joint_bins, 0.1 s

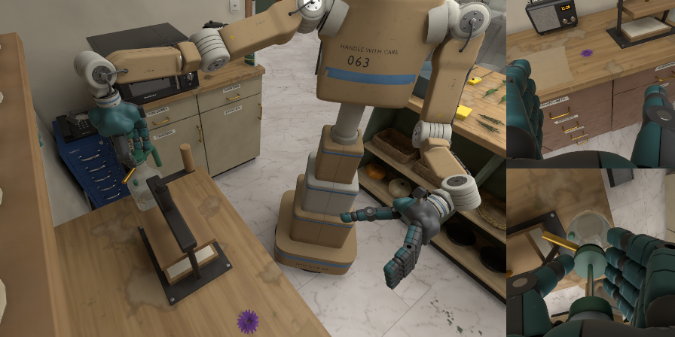R joints 49 61 34 -139 102 -58, 517 -712 242, -1 0 -100, -91 -42 1, 45, tips 0 -38 180, 43 33 183, 14 33 183, -14 33 183, -43 33 183. L joints 22 3 85 58 -63 25, 641 7 165, 49 -78 -39, -87 -49 -12, 156, tips 0 97 180, 43 -93 183, 14 -93 183, -14 -93 183, -43 -93 183. Torso joints 686. Camera 1046 -230 797, -69 -13 -71, -19 98 1

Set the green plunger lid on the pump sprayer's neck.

124 129 134 131 128 166 49 128 129 128 128 128 128 128 128 128 128 128 128 128 128 128 128 128 128 128 128 128 255 128 128 128 128 128 128 128 128 128 128 128 128 128 128 128 128
